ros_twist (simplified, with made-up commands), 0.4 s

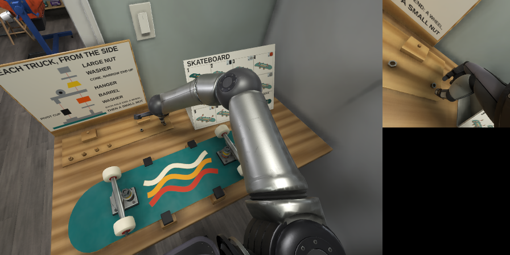R 628 -133 55, -1 0 -100, 93 -38 -1, 14, tips 12 21 105, 13 58 106, 5 36 62, -8 34 55. Base. Head -25 52. Camera 120 -33 636, 56 -26 -79, -42 -91 0

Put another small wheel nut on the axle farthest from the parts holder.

twist: {linear: {x: 0.004, y: -0.004, z: -0.026}, angular: {x: 0.00, y: 0.00, z: 0.00}}
gripper: {position: 0.014}
thumb: {thumb_x: 0.000, thumb_y: 0.000, thumb_z: 0.000}
index: {index_x: 0.000, index_y: 0.000, index_z: 0.000}
middle: {middle_x: 0.000, middle_y: 0.000, middle_z: 0.000}
ring: {ring_x: 0.000, ring_y: 0.000, ring_z: 0.000}
cmd_vel: {linear: {x: 0.000, y: 0.000}, angular: {z: 0.000}}
head: {pan: 0.00, tilt: 0.00}
